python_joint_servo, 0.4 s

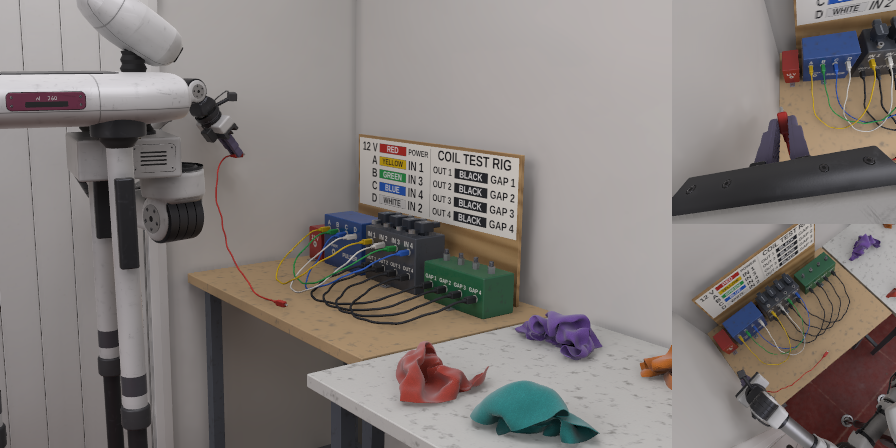R joints -112 94 58 88 86 82 1, 538 539 346, 60 23 -77, 35 -94 -1, 13. Torso joints 619. Base. Camera -157 -1826 617, 38 90 -19, 92 -39 0
arm.servo_j([-1.953, 1.646, 1.013, 1.535, 1.498, 1.432, 0.020])
arm.gripper.move(0.013)
torso.move(0.619)
base.move(0.000, 0.000, 0.000)

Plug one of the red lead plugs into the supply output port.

arm.servo_j([-1.898, 1.590, 1.082, 1.519, 1.556, 1.363, 0.041])
arm.gripper.move(0.000)
